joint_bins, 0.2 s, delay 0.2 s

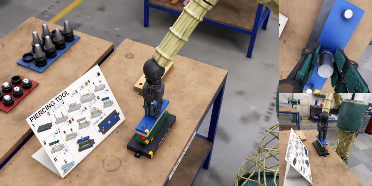R joints 135 -14 21 97 -9 -37 136, 721 75 158, 0 0 -100, -97 25 0, 32. Torso joints 728. Base. Camera 651 1276 1387, 8 -73 -68, -99 -10 0

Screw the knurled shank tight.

128 128 128 128 128 128 128 0 128 128 128 128
